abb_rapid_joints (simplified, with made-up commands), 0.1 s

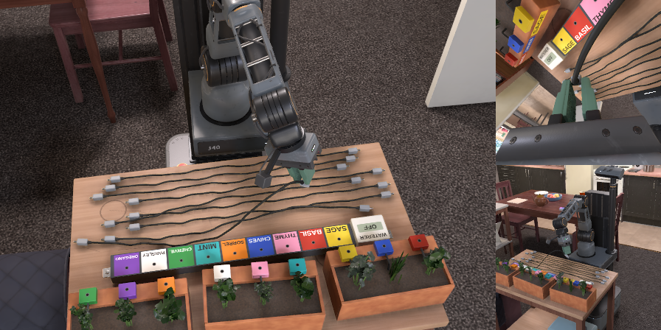R joints -9 11 92 20 66 34, 512 130 953, 14 34 -93, -50 -79 -36, 12. Torso joints 307. Base. Camera 1196 -68 1886, -61 7 -79, 11 99 0
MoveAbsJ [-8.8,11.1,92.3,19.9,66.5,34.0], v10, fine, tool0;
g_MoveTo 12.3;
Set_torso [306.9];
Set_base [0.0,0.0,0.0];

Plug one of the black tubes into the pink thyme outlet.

MoveAbsJ [-8.4,9.8,92.8,14.7,64.0,27.6], v300, fine, tool0;
g_MoveTo 0.0;
